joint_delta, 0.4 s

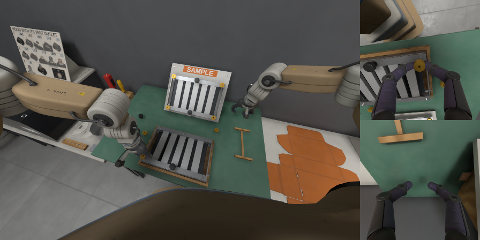R joints 87 45 -112 80 -58 -15 64, 488 -421 60, 27 -16 -95, 49 87 0, 33, tips 0 -25 146, 0 25 147. L joints 93 11 -112 114 -69 -6 71, 294 126 85, 0 0 -100, 50 87 0, 18, tips 0 17 145, 0 -18 146. Torso joints 606. Base. Camera 90 -12 606, 58 -8 -81, -14 -99 0

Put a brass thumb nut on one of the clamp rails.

R450432517258494508581501t500500500i500501500 L500501500500500501500485t500476487i500537479 B500500500
